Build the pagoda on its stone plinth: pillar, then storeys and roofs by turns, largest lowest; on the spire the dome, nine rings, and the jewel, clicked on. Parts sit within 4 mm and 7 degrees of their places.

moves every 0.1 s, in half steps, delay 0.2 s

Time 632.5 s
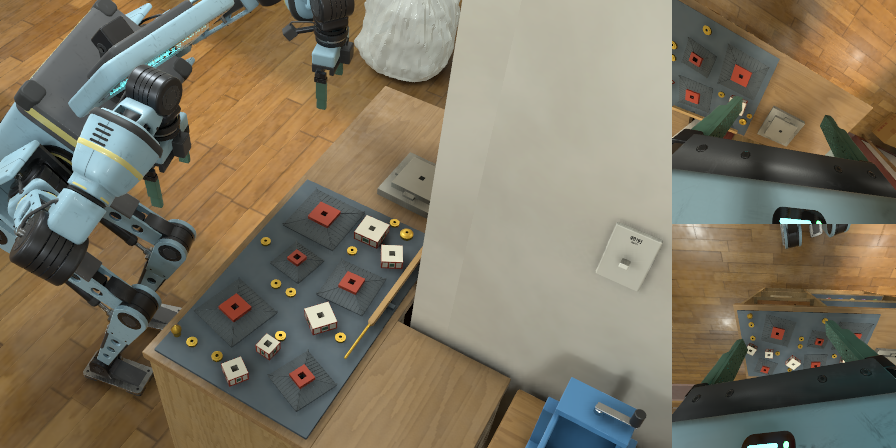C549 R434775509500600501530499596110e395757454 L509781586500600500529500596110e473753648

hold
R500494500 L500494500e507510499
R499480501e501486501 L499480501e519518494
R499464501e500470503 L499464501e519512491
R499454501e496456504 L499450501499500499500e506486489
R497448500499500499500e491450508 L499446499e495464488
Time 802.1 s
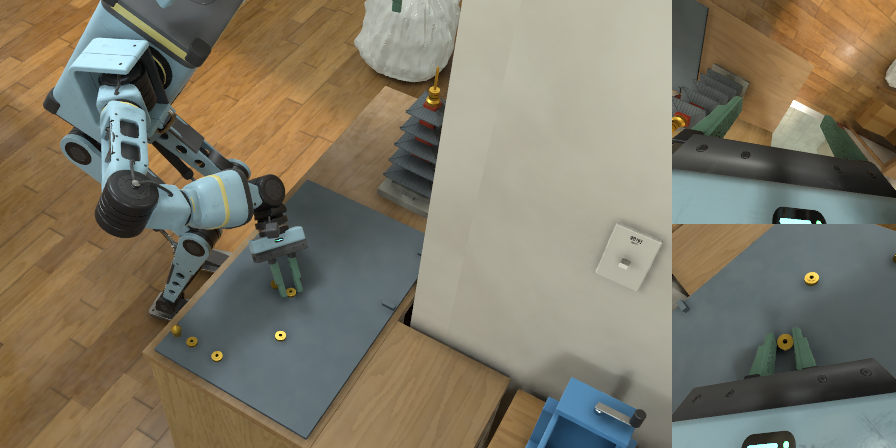C549 R489845497528569433408501462020e416775496 L550759643500600500529500596110e514739701

hold
R500488500
R503468503500498500500
R516442518500496500500e503474500
R532426539500492500500
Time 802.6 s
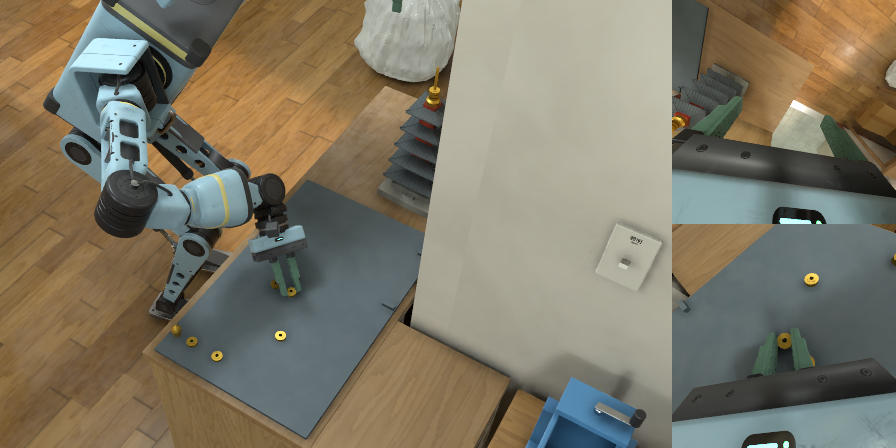C549 R489841498529569434408501461020e415774495 L550759642500600500529500596110e514739701

R551420559500488500500
R563422573500486500500
R568420579500486500500e575454527
R568420579501486501500e575450532
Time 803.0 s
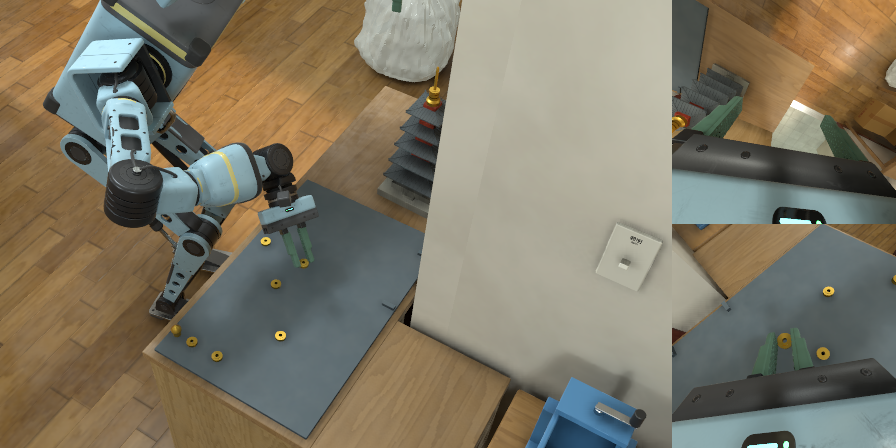C549 R501823511535569437412500452020e424767498 L550759642500600500529500596110e514738701

R568422579501484501500e566450535
R568422579500484500500
R568420579499484499500
R568420579500484500500
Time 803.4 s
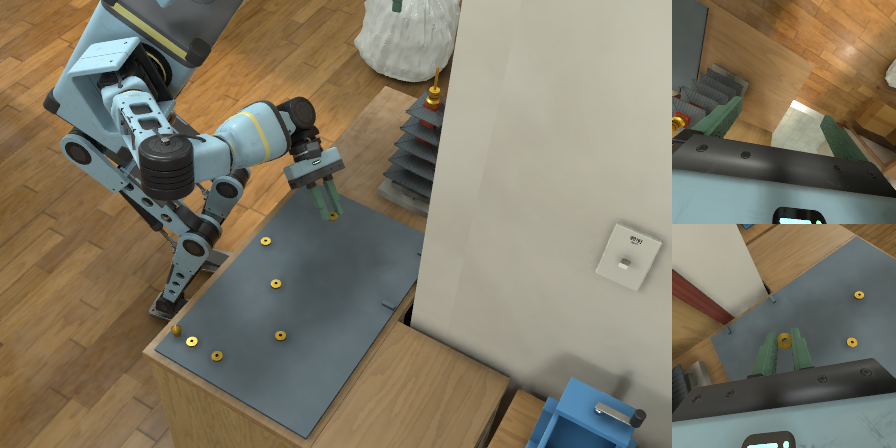C549 R514808526541569440417500444020e439756506 L550759643500600501529499596110e514739700

R568422579500484500500e555452553
R568422579501484499500
R566422580501484499500
R566424580500484500500
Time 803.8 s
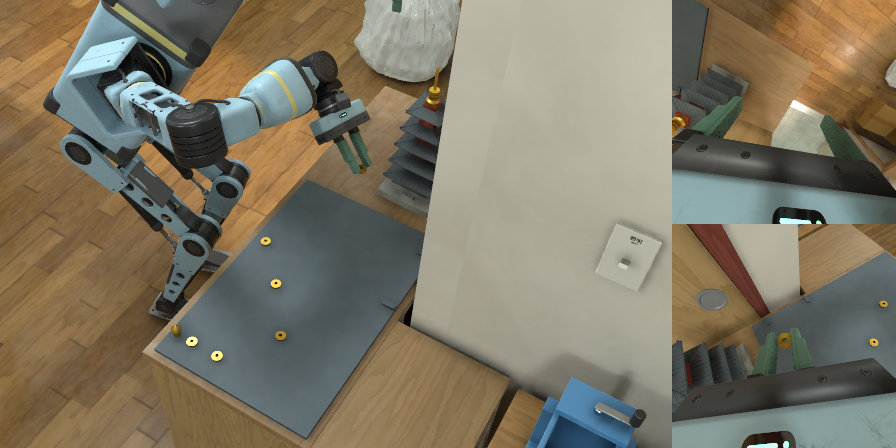C549 R529791543548569445425500434020e452747517 L550759642500600500529500596110e514738701

R569422580499484499500
R569422580500484497500e541464573
R566422580500484497500
R565424579499484499500
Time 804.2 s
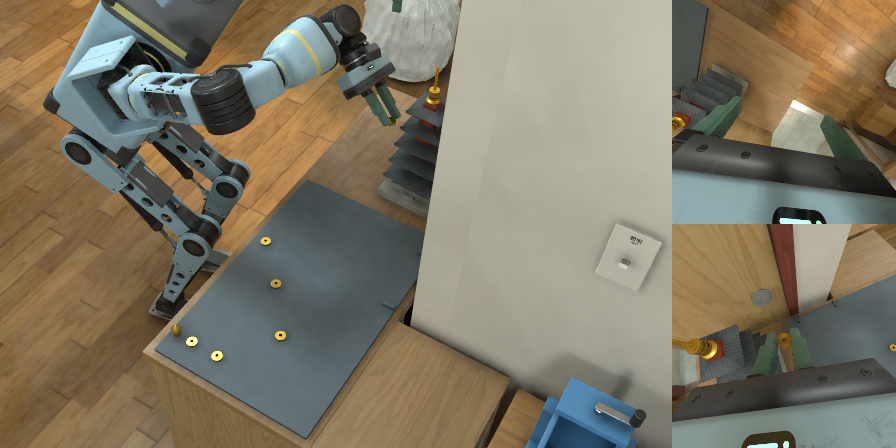C549 R546771563555569452434500425020e462739532 L550759642500600501529500596110e514738701

R558432571500484500500
R548444559500488500500
R532462539499492499500
R520476522
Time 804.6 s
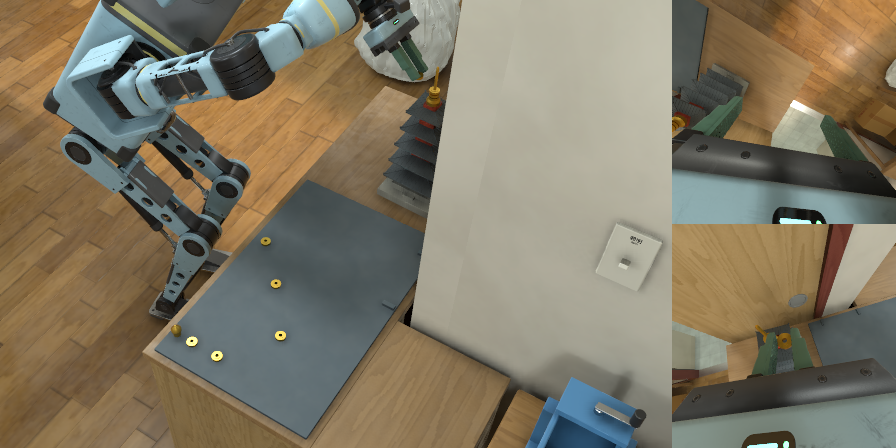C549 R557758576559569457441500419020e469735549 L550759643500600500529500596110e514738701

R512488511501498499500
R505494506501498499500
R503498503
hold
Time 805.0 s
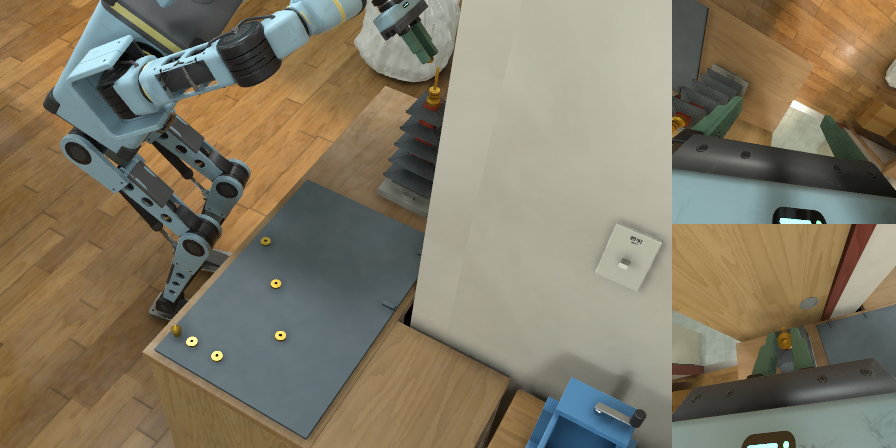C549 R560755580561568459443501418020e470734553 L550759642500600500529500596110e514738701

hold
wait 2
R512500489
R524502481
R524508484
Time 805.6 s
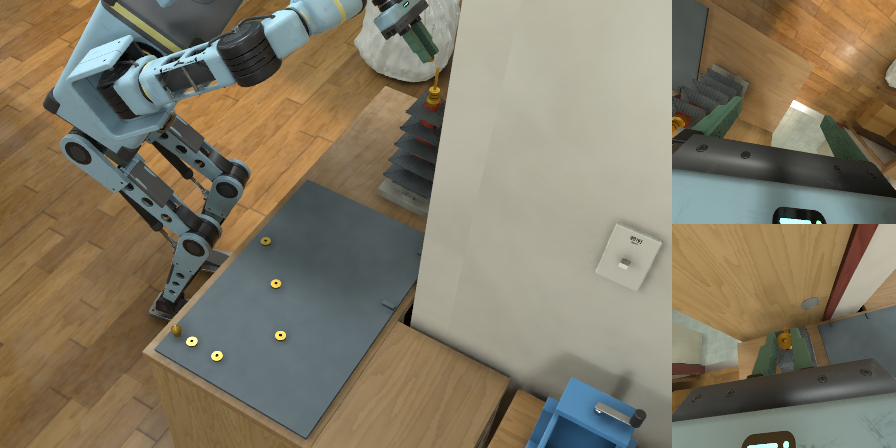C549 R560755580561568459443501418020e471734554 L550759642500600500529500596110e514738701

R515514489
R506514495
R503512497
R500508500
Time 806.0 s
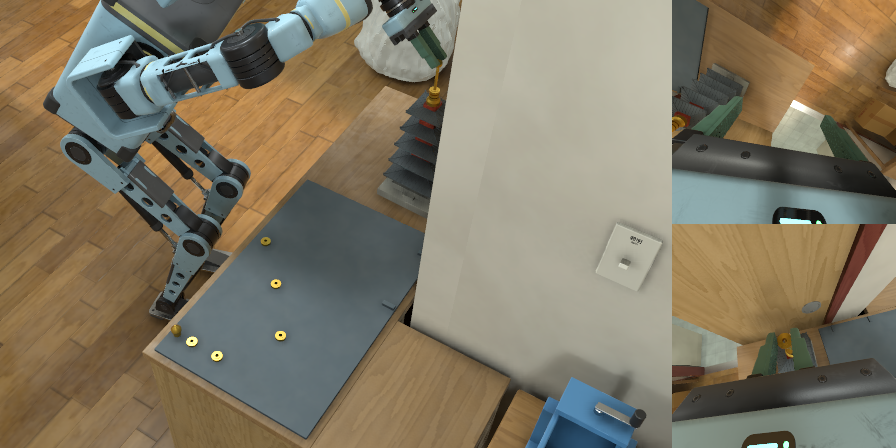C549 R564757577561568459443501418020e472736554 L550759643500600500529500596110e514738701

hold
hold
hold
R500516500
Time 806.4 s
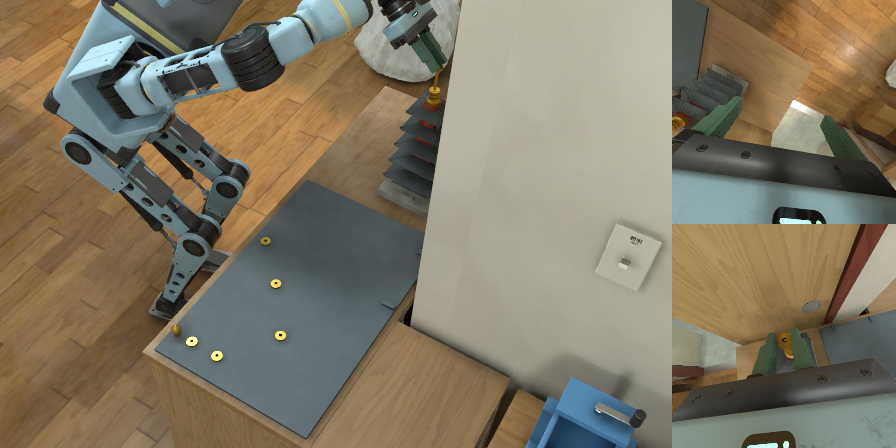C549 R564758577561568459443501418020e472737554 L550759642500600500529500596110e514738701

R500536500
R501552499
R500554497
R499542499
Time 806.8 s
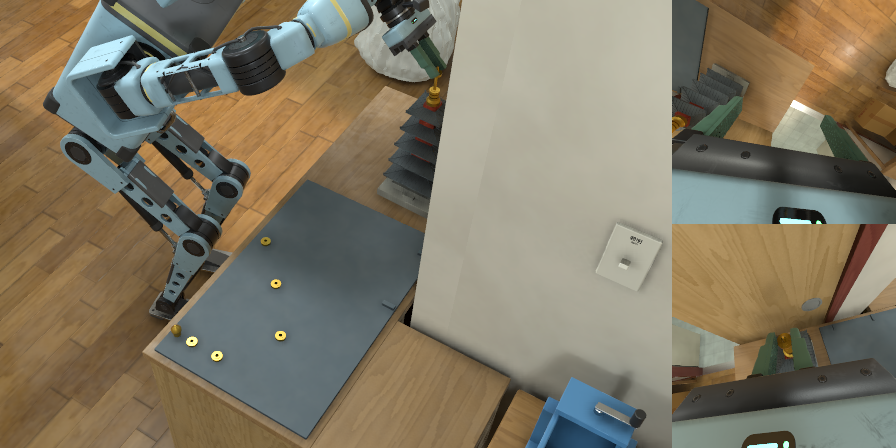C549 R564765576561568459443501418020e473740552 L550759642500600500529500596110e514738701

R499526499
R500512500
hold
hold
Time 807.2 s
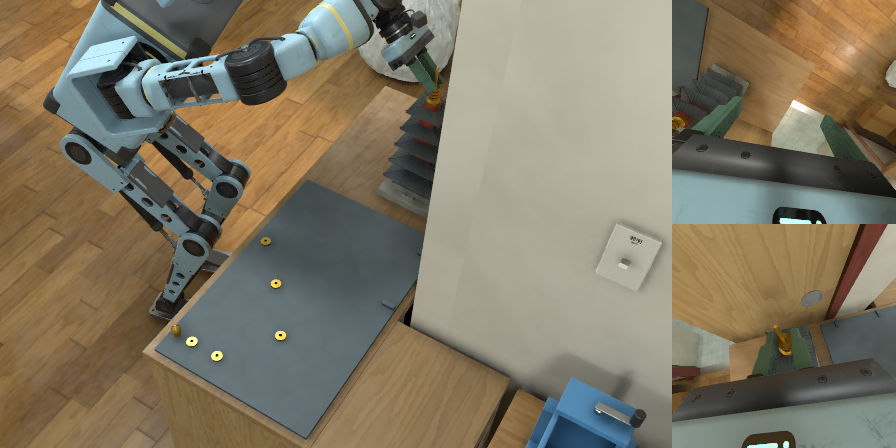C549 R564771576561568459443501418020e473742550 L550759643500600500529500596110e514738701

R500502500499500501511
hold
hold
hold
hold
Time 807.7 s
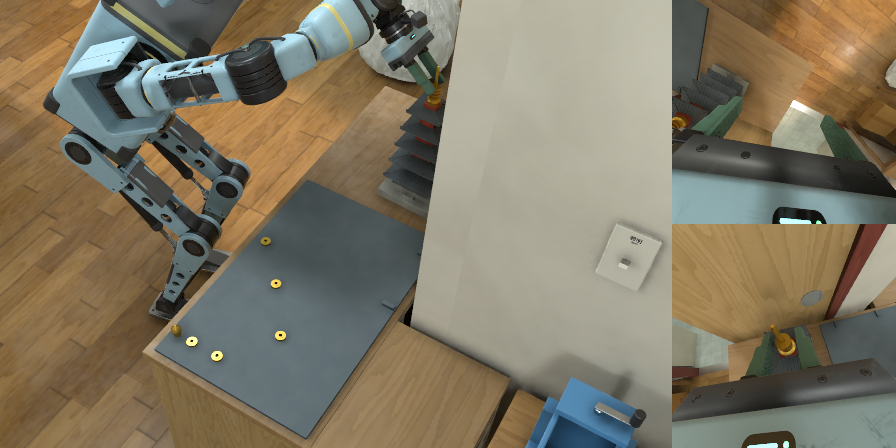C549 R564772576560568458443500418031e474742550 L550759642500600500529500596110e514738701

R500498500
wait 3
R487496509
R472494517
R457496515e485482486
